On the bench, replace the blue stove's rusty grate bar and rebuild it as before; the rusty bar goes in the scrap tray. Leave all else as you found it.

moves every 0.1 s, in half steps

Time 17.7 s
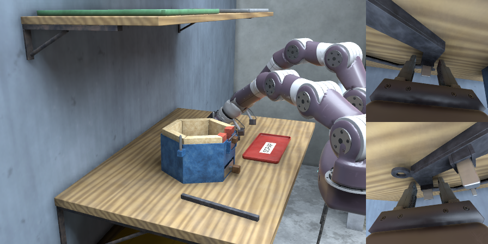C517 R538627642439574529458500409052e605537584 L517626599439575527460501408052e575555523

R528464482 L531462484
R534458479 L538452480
R527456476 L539450475500498500500
R515460469498498501500 L538448473499494498500
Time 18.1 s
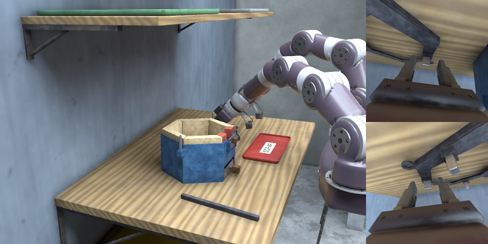C517 R544619639439574529458501409052e610529580 L524617595439574527460501408052e579544520

R496456453498494499500 L542438462499490496500
R482448439499490498500 L544426447498488494500
R470442425499488498500 L541420435498486494500
R462442417499488498500e498476476 L534420425496484493500e521416453
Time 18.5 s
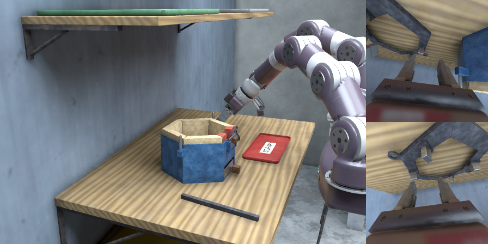C517 R541608627438575525463500407052e611520572 L532603586439576523467502406052e584529512

R455444415499486498500e490454461 L523424415496482493500e510452477
R451448416499484498488 L511430410498482492488
R450456414499482496500 L497442403498484492500
R450454412499480496500 L484446399498484492500
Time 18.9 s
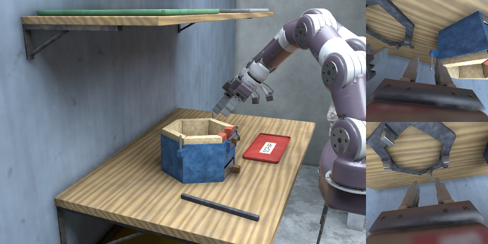C517 R531598610437576518473501404040e609511563 L535588568441579515479502402040e587515499

R453458407497480497500 L472460394496482493500
R455462406498480499500 L466470393496480493500
R459464405499478498500 L461480392498480492500
R462464402499478498500 L461490390498480492500
